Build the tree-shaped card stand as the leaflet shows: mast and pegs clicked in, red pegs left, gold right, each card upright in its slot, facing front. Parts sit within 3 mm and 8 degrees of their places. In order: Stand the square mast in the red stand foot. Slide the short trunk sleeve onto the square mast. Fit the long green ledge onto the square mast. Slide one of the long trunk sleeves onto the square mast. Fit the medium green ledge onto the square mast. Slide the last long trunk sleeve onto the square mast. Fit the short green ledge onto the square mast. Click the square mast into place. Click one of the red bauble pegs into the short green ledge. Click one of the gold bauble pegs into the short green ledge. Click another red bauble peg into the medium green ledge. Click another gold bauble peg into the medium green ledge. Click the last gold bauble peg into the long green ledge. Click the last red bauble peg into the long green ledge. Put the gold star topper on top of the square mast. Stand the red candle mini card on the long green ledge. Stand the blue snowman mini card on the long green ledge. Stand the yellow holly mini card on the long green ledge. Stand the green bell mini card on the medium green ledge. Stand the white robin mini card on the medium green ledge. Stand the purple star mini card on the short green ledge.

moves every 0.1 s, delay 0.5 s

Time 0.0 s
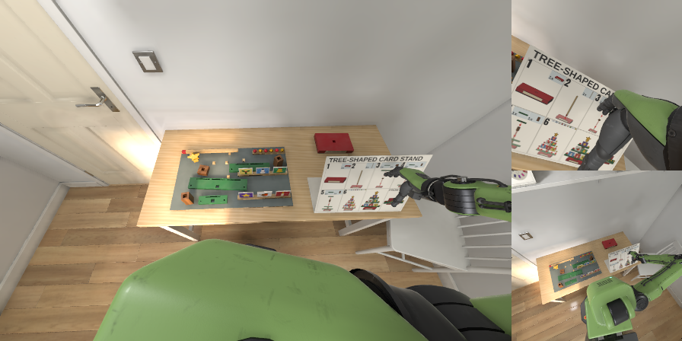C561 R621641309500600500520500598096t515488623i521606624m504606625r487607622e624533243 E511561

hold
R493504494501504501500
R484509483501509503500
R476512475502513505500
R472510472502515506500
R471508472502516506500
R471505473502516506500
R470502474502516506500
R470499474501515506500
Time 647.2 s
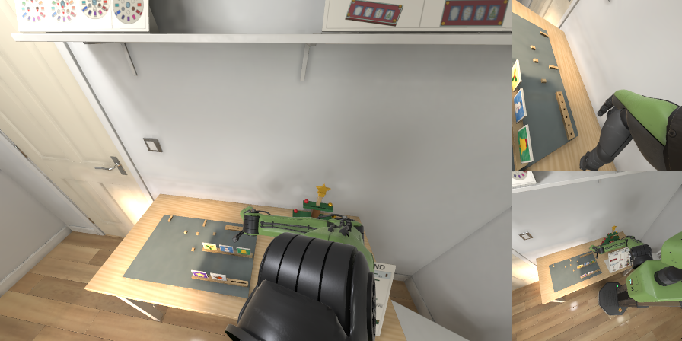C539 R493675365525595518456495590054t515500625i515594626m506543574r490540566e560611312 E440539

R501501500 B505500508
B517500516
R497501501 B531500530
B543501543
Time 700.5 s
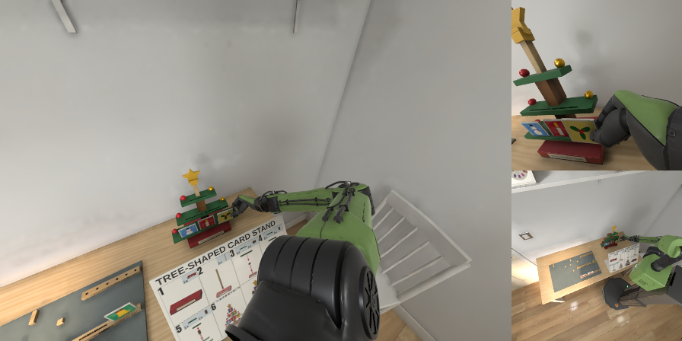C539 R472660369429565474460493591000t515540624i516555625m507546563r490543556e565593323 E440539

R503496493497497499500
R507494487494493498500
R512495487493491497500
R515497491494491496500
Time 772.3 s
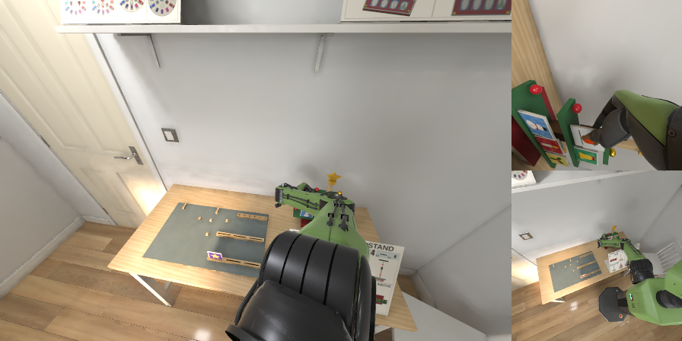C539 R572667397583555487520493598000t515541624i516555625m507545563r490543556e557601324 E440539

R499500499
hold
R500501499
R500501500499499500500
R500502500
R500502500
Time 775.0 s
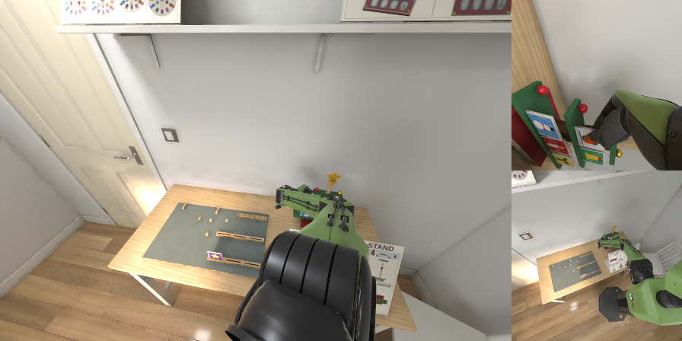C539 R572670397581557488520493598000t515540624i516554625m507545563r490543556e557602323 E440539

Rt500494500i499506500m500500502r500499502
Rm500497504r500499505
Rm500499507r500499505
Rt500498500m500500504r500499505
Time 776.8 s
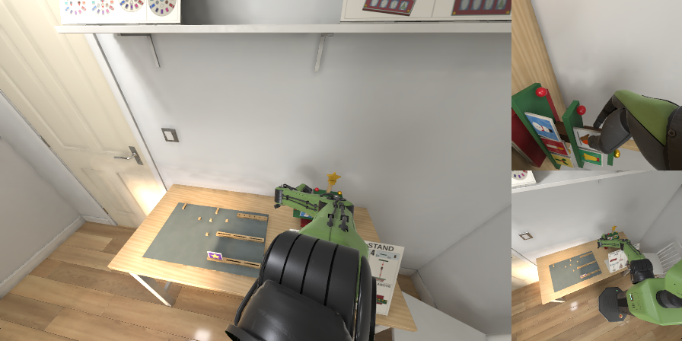C539 R569668398581557488520493598006t515531624i515562625m506543573r490541566e555601324 E440539

R508493468497509491500
R505497484
R501499495
R500500499500501500500
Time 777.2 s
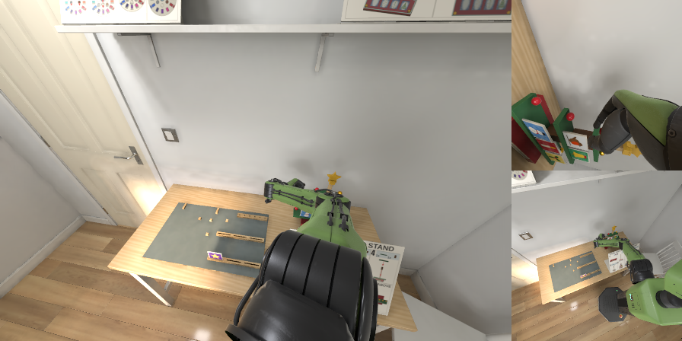C539 R559657394584552483524493597007t515531624i515562625m506544574r490541566e555600326 E440539

hold
B500500504
B500500516
B500500528
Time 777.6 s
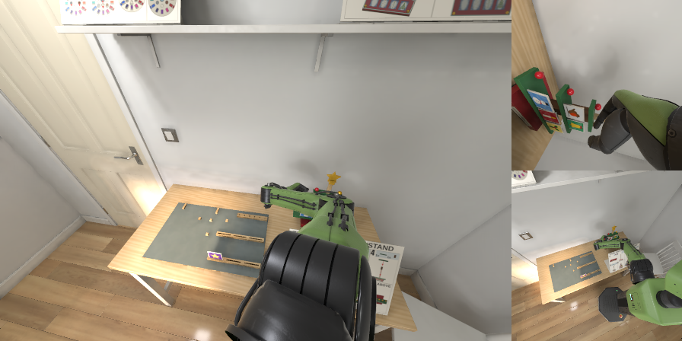C539 R561655383586544474533493594007t515531624i515562625m506544574r490541566e557601324 E440539

R498499500 B500500529
B500500517
R500500500
hold
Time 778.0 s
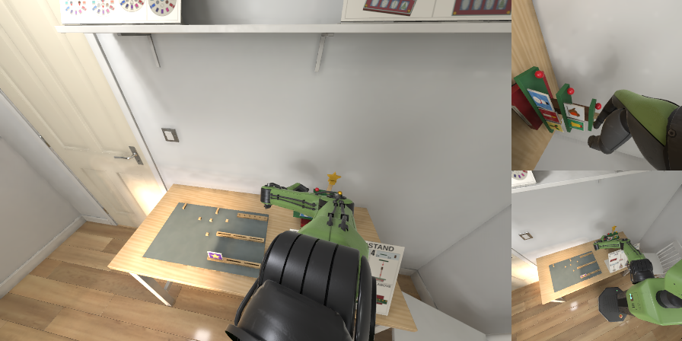C539 R561655383586544473533492594007t515531624i515562625m506544574r490541566e555601325 E440539

hold
hold
hold
hold
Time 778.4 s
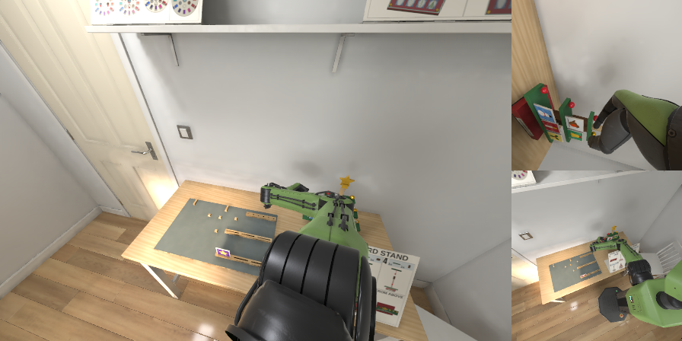C539 R562654383586543473533492594007t515531624i515562625m506544574r490541566e557601324 E440539

R500504500e500505500
R501512500e500512500
R500518500e500518500
R499517500e500518500
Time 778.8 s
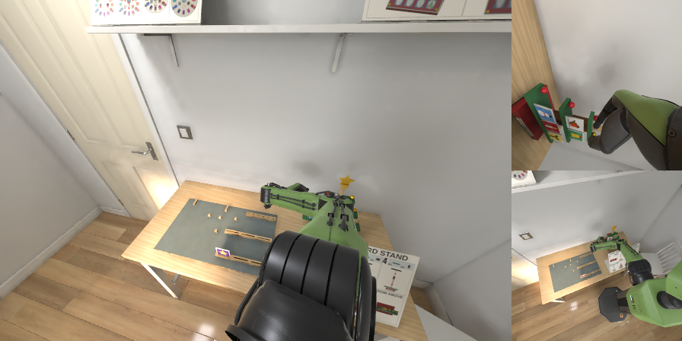C539 R561655383586544473533493594007t515531624i515562625m506544574r490541566e556601324 E440539

R499511500e500512500
hold
hold
hold
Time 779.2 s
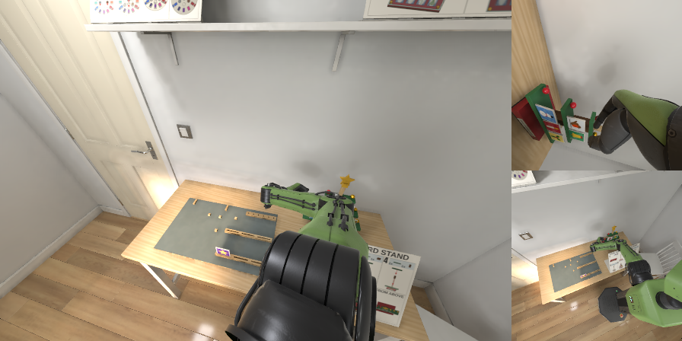C539 R561655383586544473533493594007t515531624i515562625m506544574r490541566e556602324 E440539

hold
hold
R502513509500499504500t500497500i499503500
R503525518499498508500
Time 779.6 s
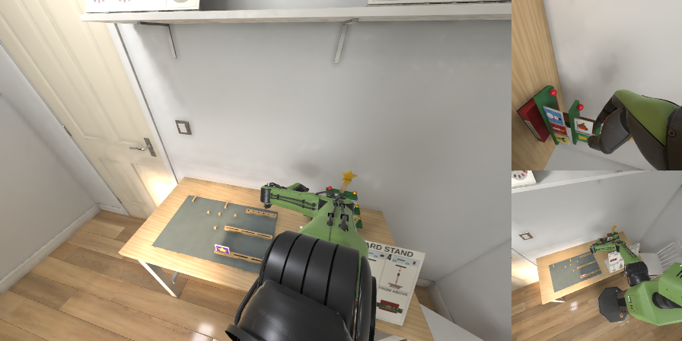C539 R561655383586544473533493594007t515531624i515562625m506544574r490541566e556601324 E440539

R502532523499497511500i500502500
R501534523500496512500
R507535516500496510500
R514533508500497508500
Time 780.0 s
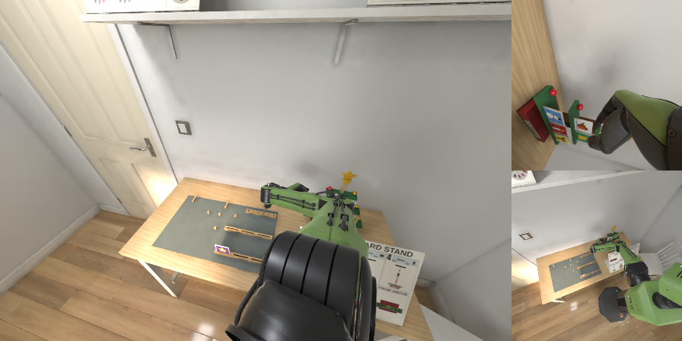C539 R562657385585546473533493594007t515531624i515563625m506544574r490541566e556602324 E440539

R518527501500498505500
R520520497
R517515495501499501500
R514512495501499501500
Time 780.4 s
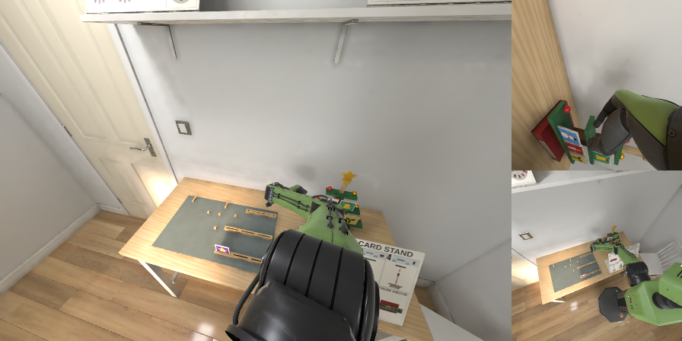C539 R563671393578558476530500596011t515528624i515564625m506544575r490541566e550606324 E440539

R510509497
R508506498
R504503499
R501501500500500500500
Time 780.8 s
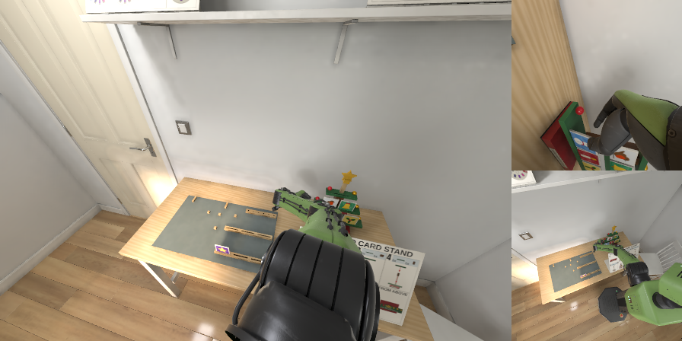C539 R571681393575562477528501596011t515528624i515564625m506544575r490541566e550609322 E440539

R500500500
hold
hold
R501500501
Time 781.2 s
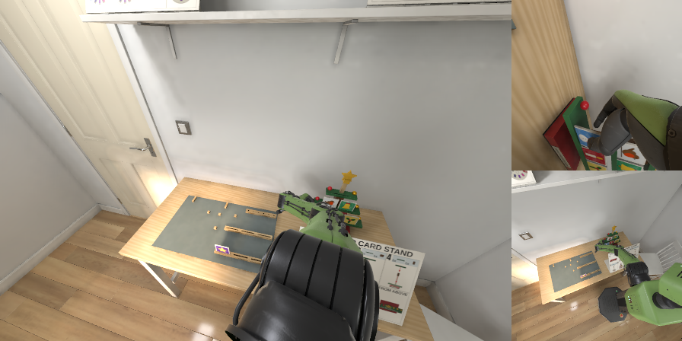C539 R574684392575562478527501596011t515528624i515564625m506544575r490541566e551609321 E440539

R501500503
R501499504500500501500
R500499504
R500500503
R500500502
hold
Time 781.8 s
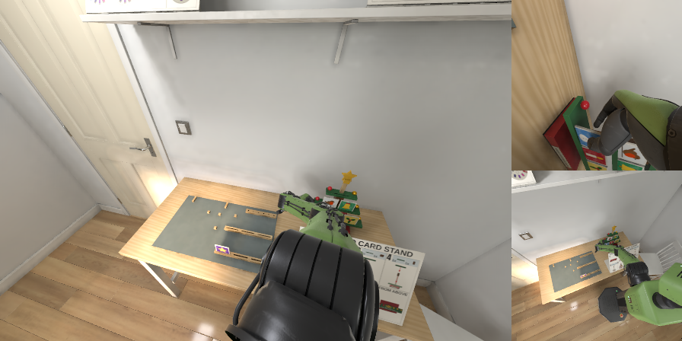C539 R575684392575563478527501596011t515528624i515564625m506544575r490541566e550609321 E440539

R500500501
hold
R500499500
R500499498
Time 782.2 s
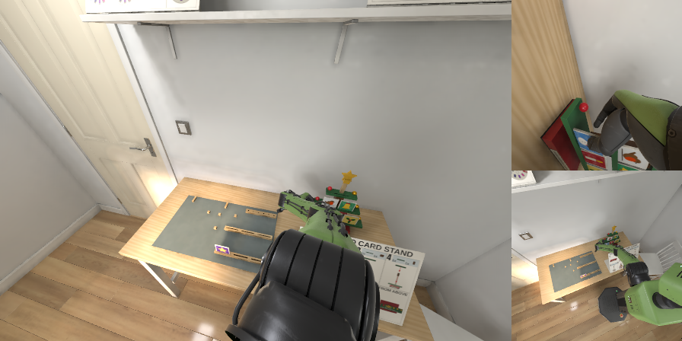C539 R575684394574563478528502596011t515528624i515564625m506544575r490541566e549609322 E440539

R499500496
hold
hold
hold
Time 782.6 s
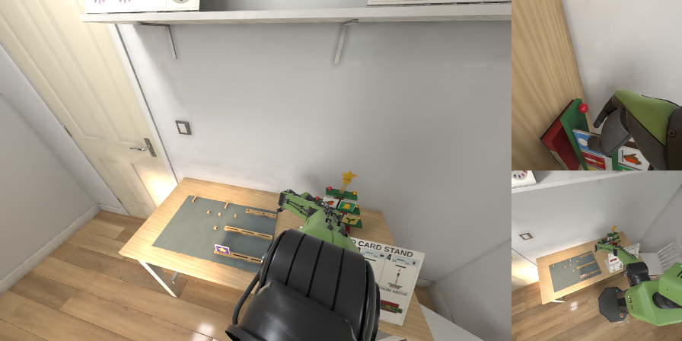C539 R575684394574563478527502596011t515528624i515564625m506544575r490541566e549609322 E440539

R492493502500500499500
R484486504
R474479506501501499500
R469477505501503499500
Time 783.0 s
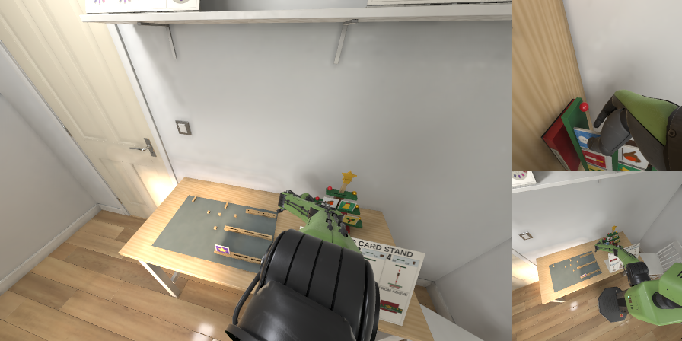C539 R575684393574563478527501596011t515528624i515564625m506544575r490541566e549609322 E440539

R470482496500508500500
R475490486500514500500
R482500478500517500500
R488507474500518500500
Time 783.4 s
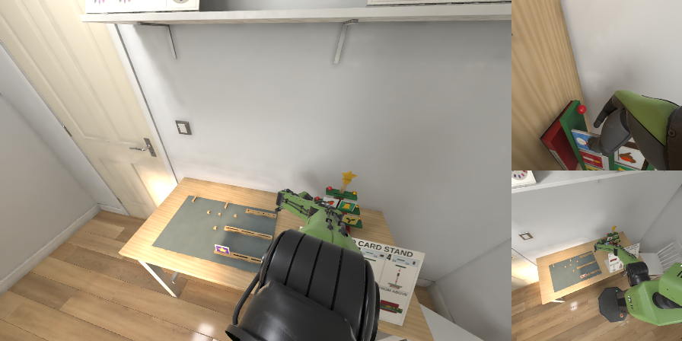C539 R570680394575562478528501596011t515528624i515564625m506544575r490541566e549608323 E440539

R489510471500519500500
R487510469500519499500
R483509468499519498500
R481507468499519498500
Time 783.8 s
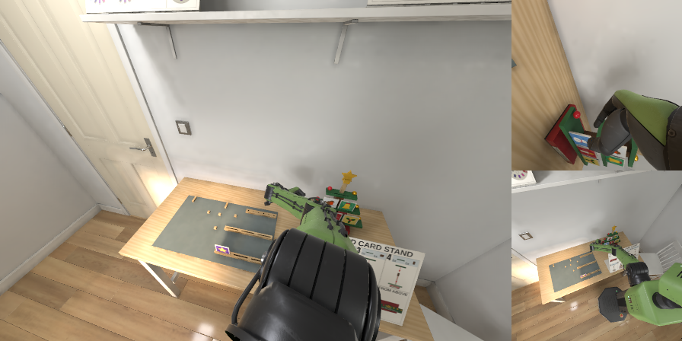C539 R558674391571563468541500591011t515528624i515564625m506544575r490541566e543610325 E440539

R478504470498518497500
R477502473498516497500
R485500483498510498500
hold
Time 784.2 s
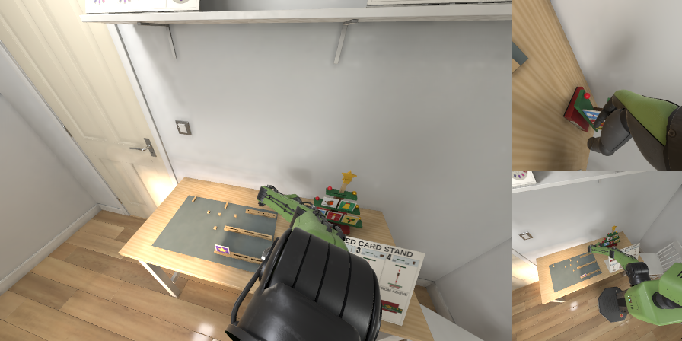C539 R552678378560562450565499576011t515528624i515564625m506544575r490541566e536614323 E440539

hold
R500500500
B500500501
B500500507
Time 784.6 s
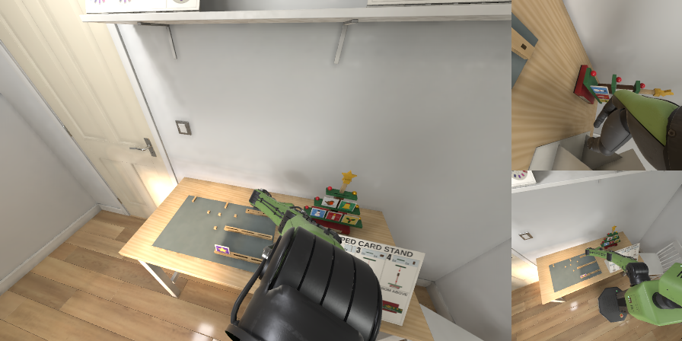C539 R542680365548559435582498558011t515528624i515564625m506544575r490541566e528617323 E440539

B500500517
B500500530
B500500542
R498499500 B500500552
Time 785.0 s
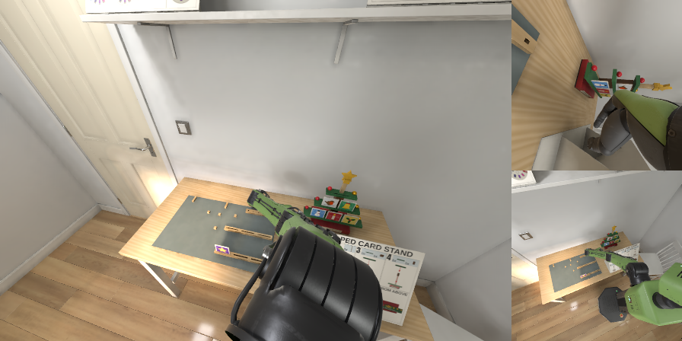C539 R542679364547558434582498557011t515528624i515564625m506544575r490541566e527617323 E440539

B500500560
B500500568
B500500573
B500500577
